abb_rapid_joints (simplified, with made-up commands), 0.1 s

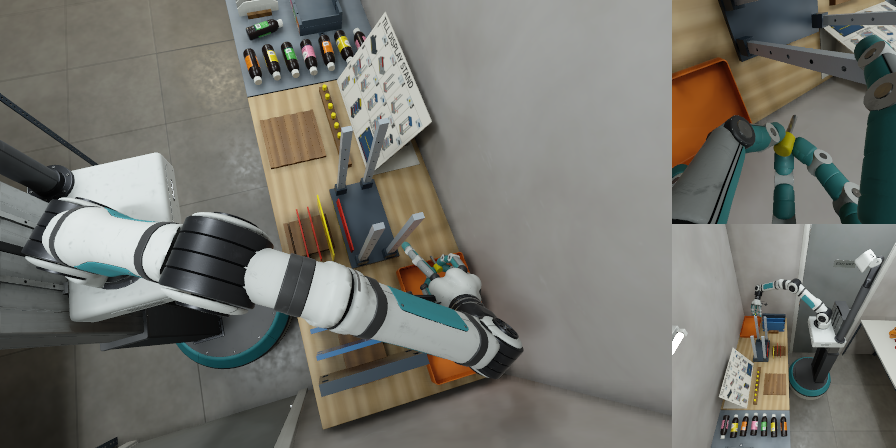R joints 30 53 64 38 76 -66, 700 -200 314, 19 58 -79, 89 24 38, 9, tips 0 -12 146, 89 -29 145, 8 11 146, -7 10 146, -98 -32 142. Torso joints 838. Base. Camera 423 -254 1026, 11 29 -95, 96 -27 3
MoveAbsJ [30.2,53.2,63.9,37.8,75.6,-65.7], v10, fine, tool0;
g_MoveTo 9.5;
Set_thumb [0.0,-12.1,146.0];
Set_index [89.3,-28.8,144.6];
Set_middle [8.0,11.0,145.7];
Set_ring [-7.3,10.1,146.3];
Set_little [-97.5,-31.6,141.7];
Set_torso [838.0];
Set_base [0.0,0.0,0.0];

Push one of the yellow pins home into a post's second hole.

MoveAbsJ [30.9,58.2,65.0,42.7,74.3,-66.9], v400, fine, tool0;
g_MoveTo 7.7;
Set_thumb [0.0,14.0,126.6];
Set_index [89.4,-28.8,144.6];
Set_middle [-5.1,-7.9,130.7];
Set_ring [5.7,-10.9,129.3];
Set_little [-100.1,-32.3,139.4];
